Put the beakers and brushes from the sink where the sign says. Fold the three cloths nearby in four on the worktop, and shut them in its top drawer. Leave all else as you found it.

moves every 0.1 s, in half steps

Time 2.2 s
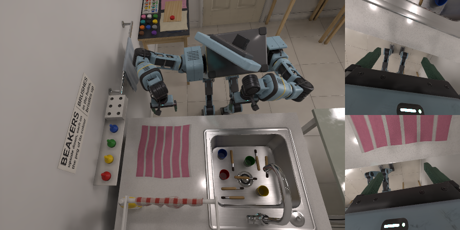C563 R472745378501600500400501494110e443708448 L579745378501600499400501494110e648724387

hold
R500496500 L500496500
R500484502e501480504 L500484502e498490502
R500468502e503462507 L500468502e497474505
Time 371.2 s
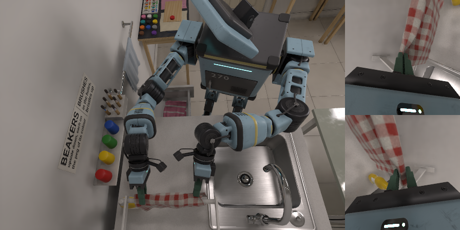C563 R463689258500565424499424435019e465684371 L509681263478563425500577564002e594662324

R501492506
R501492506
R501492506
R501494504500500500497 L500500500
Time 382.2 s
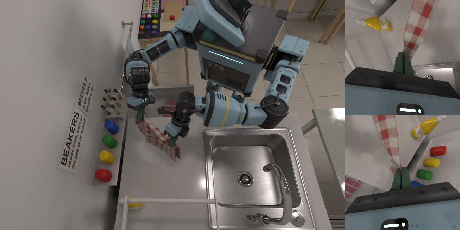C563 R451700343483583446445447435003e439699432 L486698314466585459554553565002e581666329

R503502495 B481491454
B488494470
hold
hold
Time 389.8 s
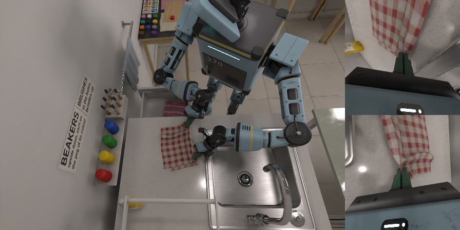C563 R502763359452573451422439487003e470740436 L510761314444578473578561513002e616703319

R518508504 L518508502500500502500
R510504502 L510506502
R504502501
hold
hold
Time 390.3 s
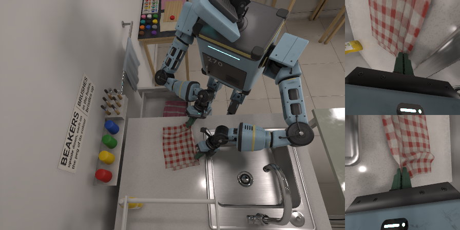C563 R504764360451572451422439487003e472741435 L512762315443578473578561513002e618704320

R492492498 L493490496
R484482497 L484480497
R476470497 L474470497
R470464498 L468466495500500498500e470476496
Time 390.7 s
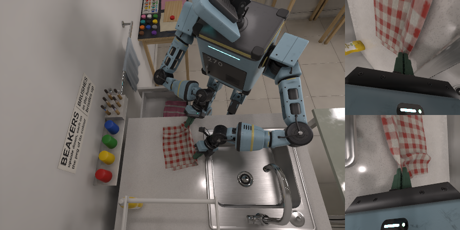C563 R501761359451572451422439487003e470739435 L509758314443578473578561513002e616702319

R466460495 L466460495e468472497
R466458495500502498500 L467460493500502498500
R468458495 L467460493
R468462495 L466462495
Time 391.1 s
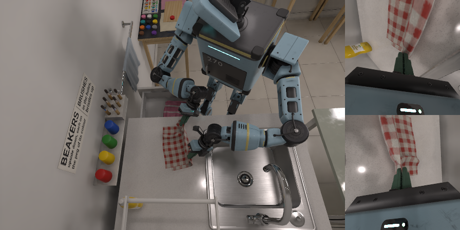C563 R494752358452573451421440487003e466735435 L502749313444579474579560513002e609697319

R466460495e476474499 L466460495502500500500
R466458497 L467458493
R466458495 L467460493500500498500
R466460495500500498500 L467460493
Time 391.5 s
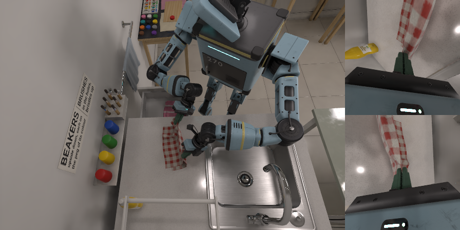C563 R487743357452573451421440487003e461729435 L495741312444579475579560514002e602693319

R466460495 L466460495500500498500
R468460495 L466460495
R468458495 L467460493
R466460495502502500500 L467460493500502500500
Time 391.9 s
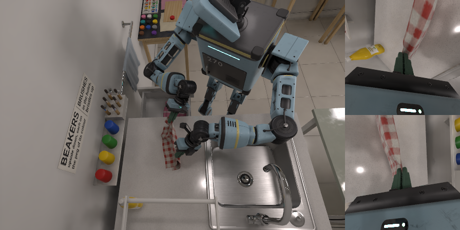C563 R480735356453574451421440487003e458725435 L487732310445580475579559514002e595689321

R466460495 L467458493
R466460497 L466462495
R462466496 L460468496e460478514
R458474497502502502500 L456474495
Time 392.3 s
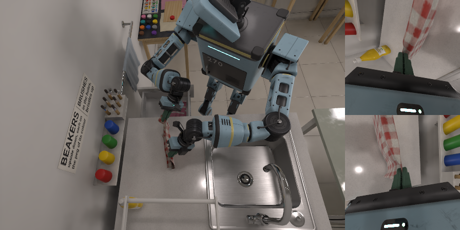C563 R472727355453574453421441487003e455720435 L480724309445580476580559513002e587684323

R452480496 L452482494500498502500
R450484495503504505500 L450484494499498506500
R448488495503504505500 L448490495497500505500
R447488497503504507500 L448490495497500505500
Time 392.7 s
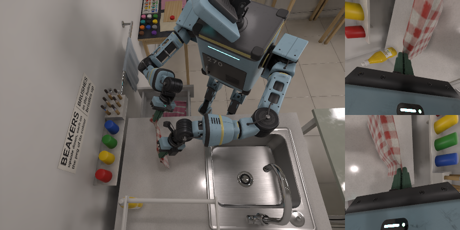C563 R461723353449574456422439487003e451716437 L469720308443578475578561513002e577683328

R447488497503504505500 L448490495497498505500
R447488497503504505500 L448490495
R447486497503504507500 L448488495497498503500
R448488495503502507500 L448488495497498505500
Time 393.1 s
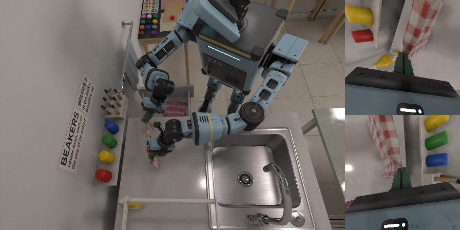C563 R451721353446573459424436487003e449713438 L459718307441577474576563513002e566683335

R450488495503502505500 L448488495497498505500
R452488496503504505500 L448490495497500505500
R458488497501504504500e491480506 L456490497
R469494500501502504500 L472494498498498502500
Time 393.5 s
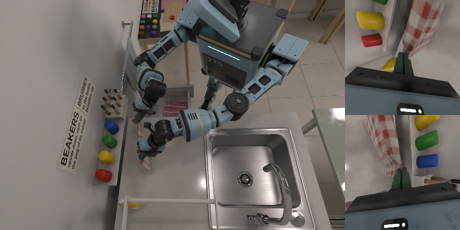C563 R440719351442572462426434488003e447709439 L448716306439574473574566512002e553682348

R486496499 L486496499
hold
hold
R500498500
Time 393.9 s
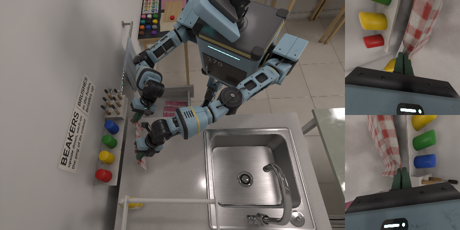C563 R438718351441571462427433488003e447708440 L445715306438573471574567512002e549682353

hold
hold
hold
hold
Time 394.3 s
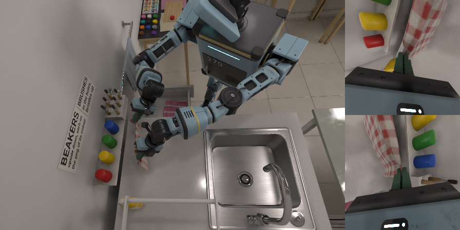C563 R437718351441571462427433488003e447708440 L445715306438573471574567512002e549682353

hold
hold
hold
hold
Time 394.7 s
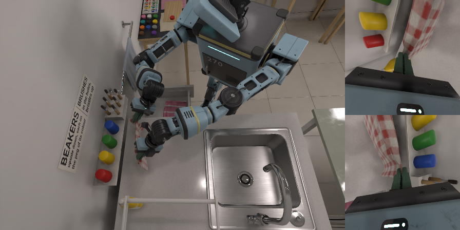C563 R438718351441571462427433488003e447708440 L445715306438573471574567512002e549682352

hold
hold
hold
hold
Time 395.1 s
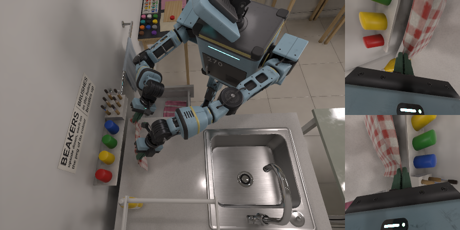C563 R438718351441571462427433488003e447708440 L445715306438573471574567512002e549682352

hold
hold
hold
hold
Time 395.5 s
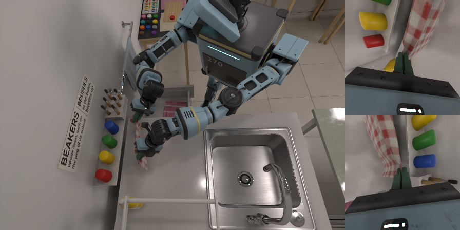C563 R438718351441571462427433488003e447708440 L445715306438573471574567512002e549682352

hold
hold
hold
hold
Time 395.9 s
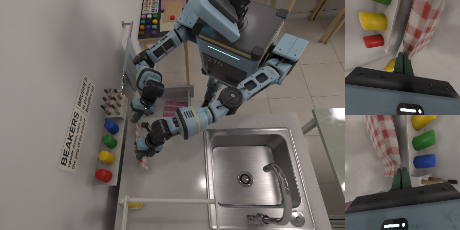C563 R438718351441571462427433488003e447708440 L445715306438573471574567512002e549682352

R504504501 L504504499
R510510502500500498500 L508508500502502500500
R516514501501500496500 L514514501502502498500
R518516502499500496500 L518516502503502497500
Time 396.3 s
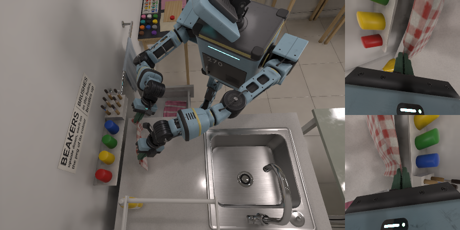C563 R439720352442572462426434487003e447709440 L447717306439574473574566512002e553683348

R520518502499498496500 L520518504503502497500
R520520504499498496500 L520518504503502497500
R520518502499500496500 L522518503503502497500
R520516502501500496500 L522518503503502497500
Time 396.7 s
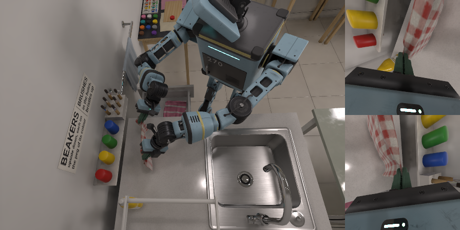C563 R443723352444574461424436487003e448712440 L451720307440576475576564513002e558685342

R522514503501500496500 L522514503503502497500
R522510503499500496500 L522510503503502497500
R522508503499498496500 L522508503503502497500e523496480
R522506503501498496500 L522508503
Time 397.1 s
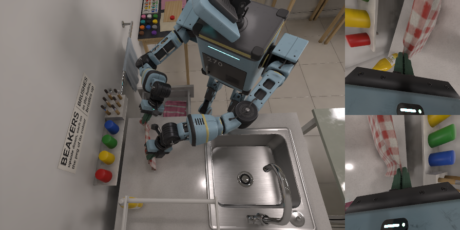C563 R448726353447575461422438487003e449714440 L455723307442578477577562513002e563686337

R522508503501500496500 L522506503503500497500
R522508503499500496500 L522508503
R522508503499500496500 L520506502503502497500
R522506503499500496500 L522506503503502497500
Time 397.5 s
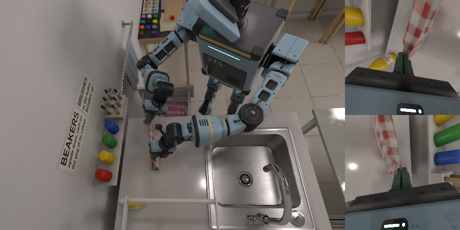C563 R453728353450577460420441487003e450716439 L461725308443580479579560514002e568686334

R522506503501498496500 L522506503503502497500
R522506503501498496500 L522508501501502496500
R522508503499500496500 L522506503501502496500
R522508503499500496500 L522506503503500497500
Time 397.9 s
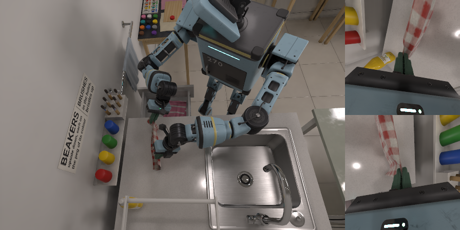C563 R458729354452578460419444487003e451718439 L466726308445581481581557513002e572686331

R522508503499500496500 L522506503503500497500
R522508503 L522508503503502497500
R520508502501498496500 L522510503503502497500
R520508502 L520510502501502496500
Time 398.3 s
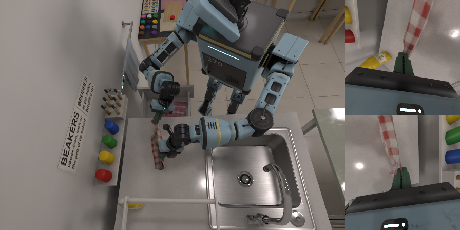C563 R463731355455579459417446486003e452719438 L470728309447583483582555514002e576687328

R520510502498500498500 L518510502501500496500
R520512502498500498500 L520510502503500497500
R520512502 L520510502
R520510502498498498500 L520510502
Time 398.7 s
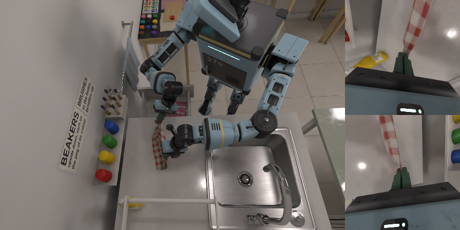C563 R467733355456580459416447486003e454721437 L474730310449584484583553514002e579688327

R520510502499498496500 L520512502500502498500
R520510504 L520512502503502497500
R520512502498500498500 L520512502
R520512502498500498500 L520510502
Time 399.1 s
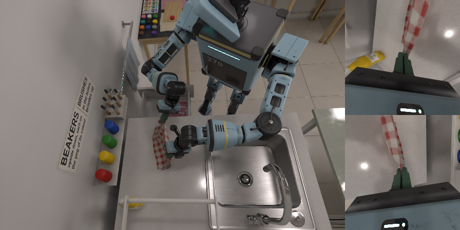C563 R471735356458580458415448486003e455724437 L479733310450585486584552514002e583689325

R520512502 L520510502500502498500
R518510502500498498500 L520510502503502497500
R516510501 L516510501
R512506502498500498500 L512506501
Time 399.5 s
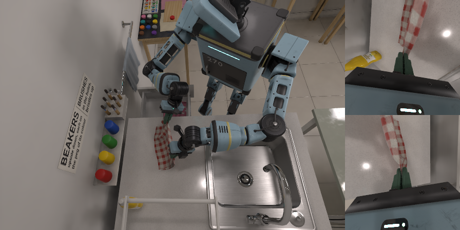C563 R475738356460581457415450485003e456725437 L483735311451586487585551514002e587690323

hold
hold
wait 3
R500500500
hold
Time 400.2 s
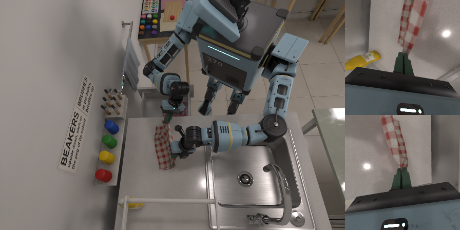C563 R476738356460581457414450486003e457726437 L484735311451586487585551514002e588691323

R504504501 L504504501
R510508502 L508508502
R516514501 L516514501e516500493
R520516502500500502500 L520516500e522502492
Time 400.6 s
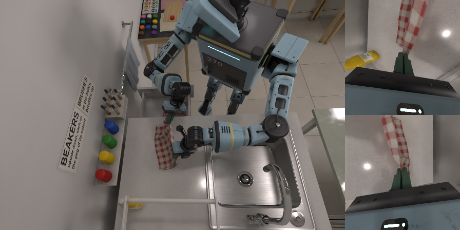C563 R477740357460581457415450486003e457727437 L485737311451586487585551514002e589691322

R522520503 L522520501502500502500e526508491
R522520503500498502500 L522520503
R524520503500498502500 L524520503502502502500
R524518503 L522518503
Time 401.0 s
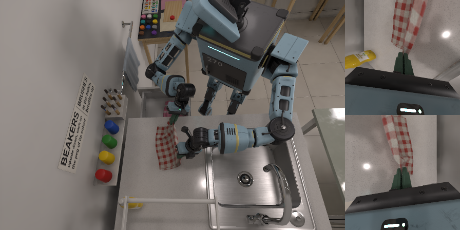C563 R483744357459580456416448485003e460730437 L491741312449585488584552514002e595693321

R522520503498500502500 L522520501
R522520503 L524522501500500500500
R522520503 L522520503502500502500
R522520503500498502500 L522518501
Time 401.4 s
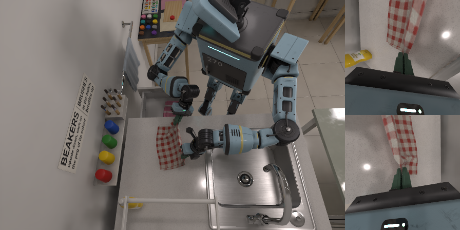C563 R488748358458579455416447486003e462732436 L495746312448585489583553515002e601695320

R522520503 L522520503
R522520503 L524520503500502502500
R522520505498500502500 L522520503
R524520503 L522520501
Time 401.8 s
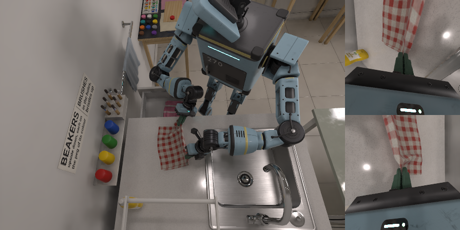C563 R492752359457578454417446486003e464735436 L500749313447584489583554514002e606698319

R524520503500500502500 L522520503502500502500
R522520503500500502500e509504496 L522518501
R522520503 L522518501
R522520503500498502500 L522520503500502502500
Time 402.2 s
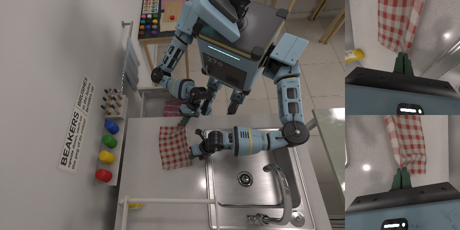C563 R498757359456577454418445486003e467737435 L505754313446583490582555514002e611700319

R522520505500498502500 L522520503
R520516504497500503500 L520516502501500504500
R520514504497500505500 L520516502501500506500
R520516504499498506500 L520516502499500506500
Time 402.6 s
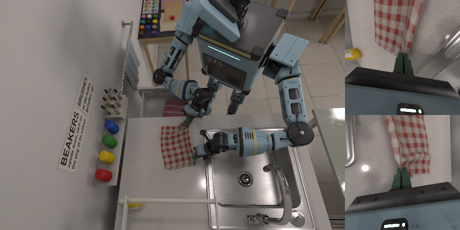C563 R502761360454575452420442486003e469739435 L510758314443581490580558514002e617702319

R520516504499498504500 L520514502499500504500
R518516504497500503500 L520514502499500504500
R516512503497500503500 L516514501499500504500
R512508502499500504500 L512510501499500504500
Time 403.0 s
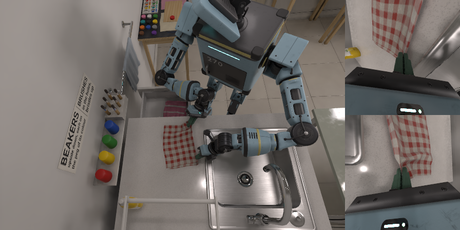C563 R506764361452573451422439487003e472741435 L513761315440580490578561513002e622704320

R506506501 L506506499
R502502500
hold
R500500500
R500500500500500500514 L500500500498500500515
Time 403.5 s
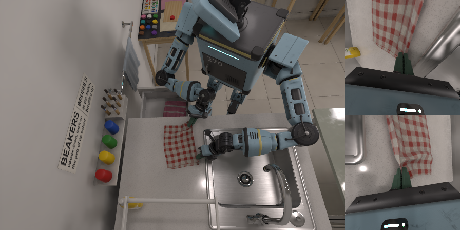C563 R506764361452573451422439487003e473741434 L514761315440579490578561513002e623705320

R502500500500500500507 L500500500498500500507
R502498500500500502509 L502498500500500500509
R506498501 L504496501
R508496502500498500504 L504494499500500502511
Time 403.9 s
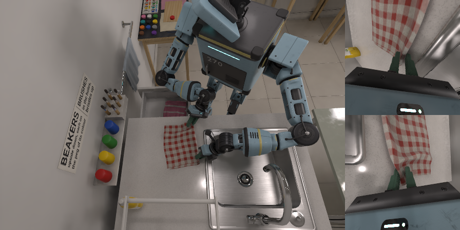C563 R506764361451572451423438487017e473741434 L514761315440579490578561513017e624704320

R510490502499498496500 L506490499500500498500
R510486502499500494500 L510486502501500494500
R514480503502500488500 L514480503500500490500
R520476502503500484500 L518476504501500484500
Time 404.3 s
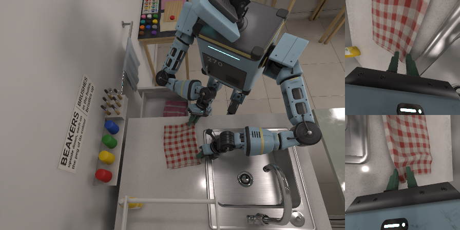C563 R509761362455575451420442486020e474741433 L516758315443581490580558513020e624702320

R518476502501500486500 L518476502503500484500
R512482502501500488505 L514482503502500488505
R506490501502500492500 L508490502502500492500
R504496501500500498497 L502496502501500496497
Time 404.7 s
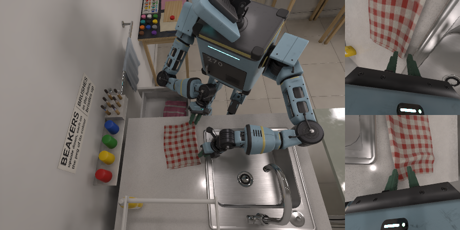C563 R511757362462579452415450485025e475741432 L519754315450586491585550514025e624699319

hold
hold
hold
hold
R493498494503494497500 L500498502502494498500
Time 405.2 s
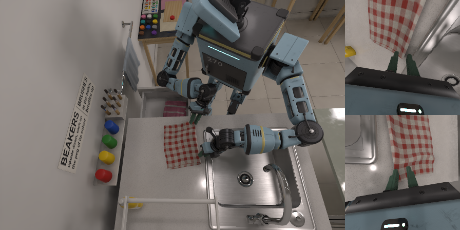C563 R512757362462579452415450485022e475741432 L519754315451587491585550515022e623698319

R486494491507488495504 L501494504505486497504e492490498
R474490486508480493500 L503490507508480493500
R469488483510474492504 L502488511510474490506
R467488481510472490500 L503488513510472490500
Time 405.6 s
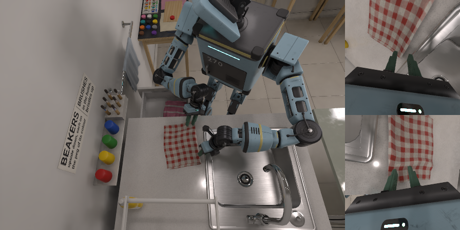C563 R506755359474584452416456468029e469738434 L520752317457590489584544532028e621696318

R467488481511472488500 L503486513510472490500
R467486483512472490500 L504488511510470490500
R469484483512472490504 L502486511510470490505
R467486483510472490500 L504486511510472490500
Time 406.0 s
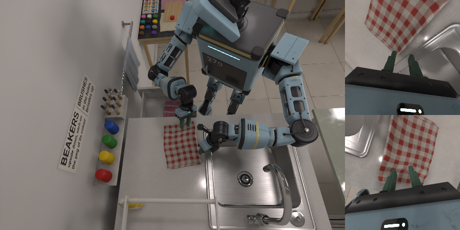C563 R499752355491589456422466447033e463733436 L521749320466593488578535553033e616695318

R467486483510472490500 L503486513510472490500
R467486483510470490500 L503488515511472488500
R467486483510470490504 L503488513510472490503
R471490482510472490500 L499492514512470492500e479490502
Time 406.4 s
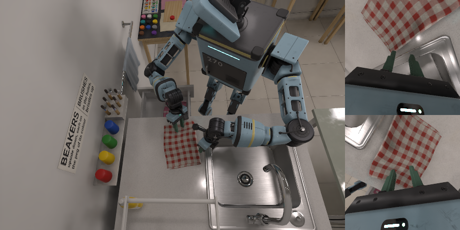C563 R492749351507593463434476429037e458727436 L521746323476596490566524571036e612693318

R477496481509472494500 L495498513511470494500e479492502
R484504480511470498500 L490506516511470498500
R486514479510470502503 L488514518508470500503
R488514477509470504500 L484514519508470502500
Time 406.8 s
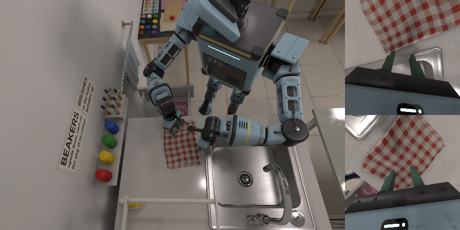C563 R489751346515595473451483414040e458723432 L519748326479597492549518586039e607693319

R488514477510470502500 L482514519508470502500
R488512479508470502500 L484514517510470502500
R488514479508470502500 L484514519510470502503
R488514479509470504500 L484514519508468502500
